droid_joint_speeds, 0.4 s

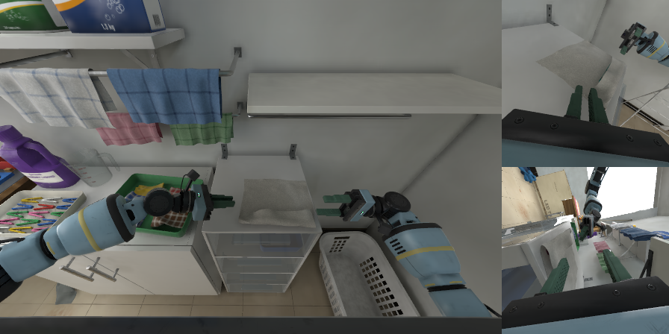R joints 33 33 -8 83 125 -87 3, 450 -227 955, 0 100 1, -4 -1 100, 62. L joints 65 49 -69 107 96 -26 148, 482 70 933, 29 -86 -42, -92 -37 12, 13. Torso joints 472. Base. Head 0 43. Camera 152 0 1397, 73 0 -68, 0 -100 0

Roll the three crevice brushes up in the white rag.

[-0.03, -0.09, 0.09, 0.04, -0.12, -0.04, -0.57, 0.44, 0.00, 0.00, 0.00, 0.00, 0.00, 0.00, 0.00, 0.88, 0.000, 0.000, 0.000, 0.000, 0.00, 0.00]
